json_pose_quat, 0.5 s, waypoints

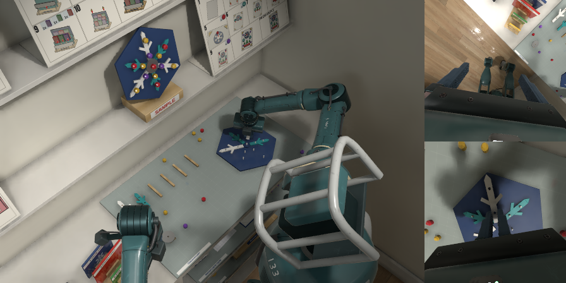R 308 -621 54, 1 -26 -97, -100 -3 -1, 12. L 401 115 388, 0 0 -100, 0 -100 0, 110. Base. Camera 139 481 1354, 18 -61 -77, -96 -27 -1
{"right": {"position": [0.308, -0.621, 0.054], "rotation": [0.088, 0.712, -0.690, 0.096], "gripper": 0.012}, "left": {"position": [0.401, 0.115, 0.388], "rotation": [0.000, 1.000, 0.001, 0.000], "gripper": 0.110}, "base": [0.000, 0.000, 0.000]}

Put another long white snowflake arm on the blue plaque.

{"right": {"position": [0.308, -0.621, 0.046], "gripper": 0.000}}
